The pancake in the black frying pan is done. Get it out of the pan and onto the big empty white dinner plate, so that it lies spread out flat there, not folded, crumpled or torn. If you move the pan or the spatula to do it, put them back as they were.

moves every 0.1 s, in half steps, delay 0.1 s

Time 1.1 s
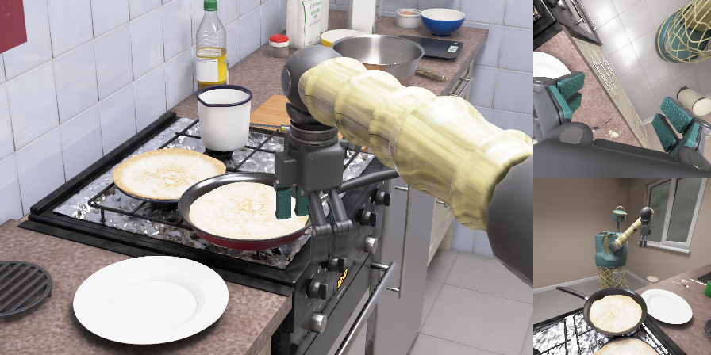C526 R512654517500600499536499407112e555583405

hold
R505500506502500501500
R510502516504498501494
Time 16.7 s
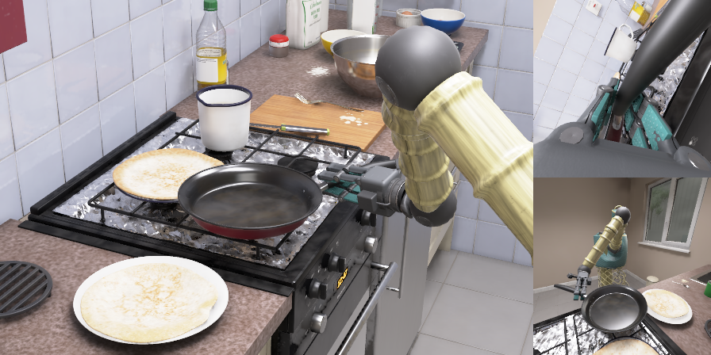C526 R531699650426513565523597507022e551595530

R509490480e508542555
R508488482e506548561
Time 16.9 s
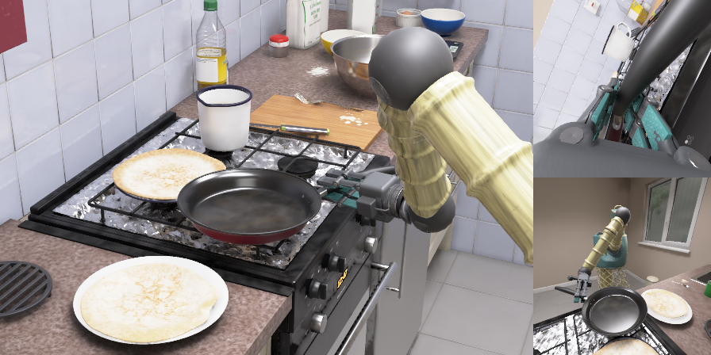C526 R531701649426513566522597507022e551595529

R505492483e506556567
R502498486e507562576
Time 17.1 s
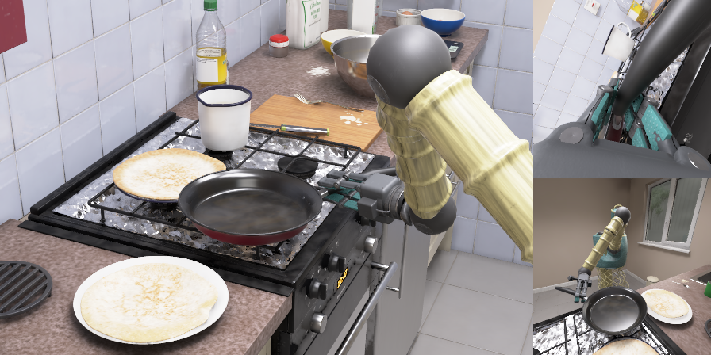C526 R532701649425512566522597507022e551594528

R502502494e508564580
R501504498e508566580
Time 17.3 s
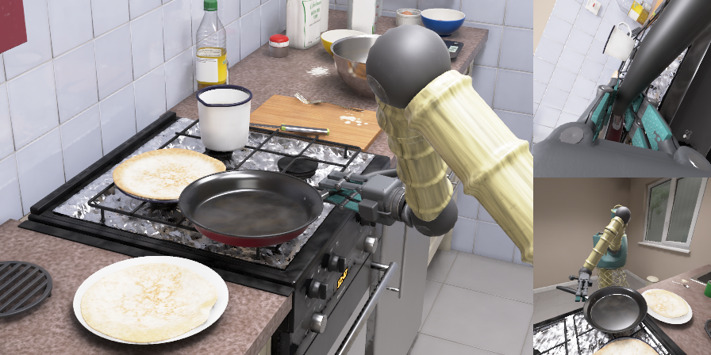C526 R532701647426512566522597508022e551594528

R500506500e509566578
R497506501e507562576
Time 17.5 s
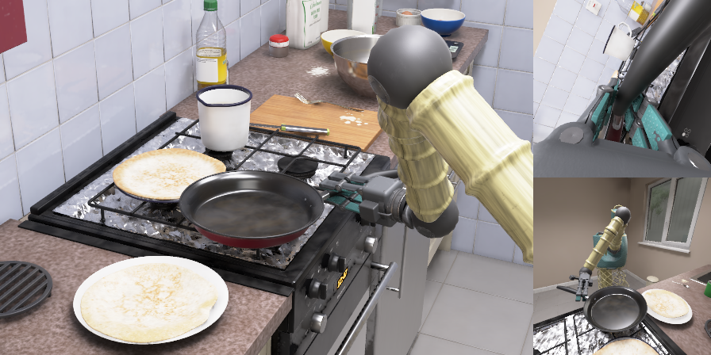C526 R532702647426511566522597508022e551594528

R499504504498500508500e508558574
Re507556569
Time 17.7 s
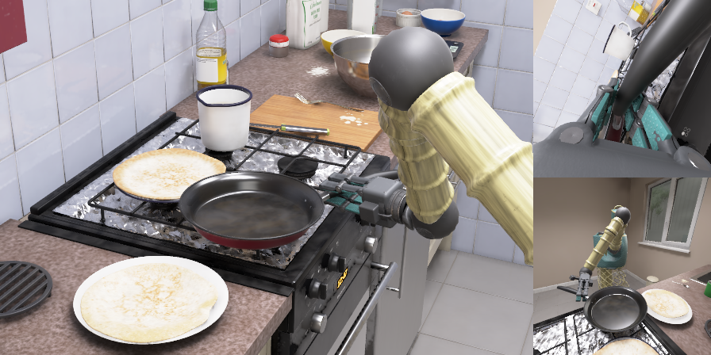C526 R532702647426511566522597508022e551595529

Re509552564
Re508548559
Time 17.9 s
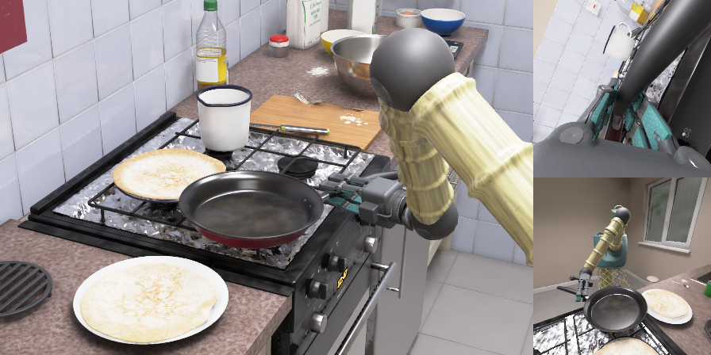C526 R532702647426511566521598508022e551596530

Re509546557
R500500500e509546557
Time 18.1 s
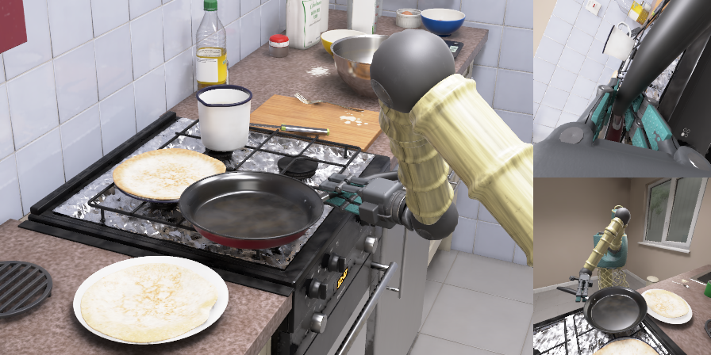C526 R532703647426511566521597508022e551597531

R499502502e509546557
R499502504e508548559
